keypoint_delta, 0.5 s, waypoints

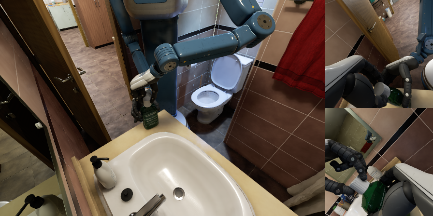R -111 579 598, 47 8 -88, -88 1 -47, 88, tips 22 9 177, 29 120 179, 6 116 179, -18 117 173, -40 146 146. L -109 490 602, 0 100 -1, 95 0 -30, 31, tips 22 -39 176, 33 -91 178, 8 -91 177, -15 -61 79, -31 -59 72. Camera 699, -4 68 73, 100 5 0

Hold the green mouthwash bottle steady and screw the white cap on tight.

R499500500487500493514500506t497519499i500499500m500484497r500497500l500499500 L500502498463501483537501522t500478494i498511497m500509497r500500500l501500500
